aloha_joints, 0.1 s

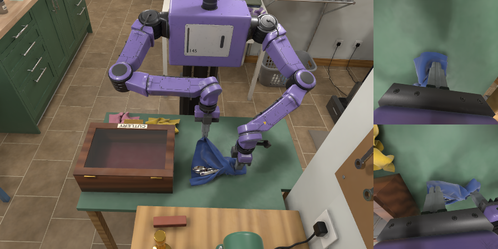R joints 72 24 95 108 -79 -112 120, 437 -7 110, 17 0 -98, 0 100 0, 2. L joints 65 32 100 83 -80 -101 -9, 542 137 25, 0 0 -100, 100 -1 0, 0. Torso joints 833. Base. Camera 1150 -117 931, -68 3 -73, 0 100 4
[1.129, 0.554, 1.745, 1.445, -1.395, -1.756, -0.160, 0.00, 1.265, 0.414, 1.656, 1.892, -1.383, -1.956, 2.093, 0.02, 0.833, 0.000, 0.000, 0.000]

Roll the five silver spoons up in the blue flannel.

[1.125, 0.581, 1.732, 1.501, -1.395, -1.753, -0.128, 0.00, 1.265, 0.414, 1.656, 1.892, -1.383, -1.957, 2.094, 0.00, 0.833, 0.000, 0.000, 0.001]
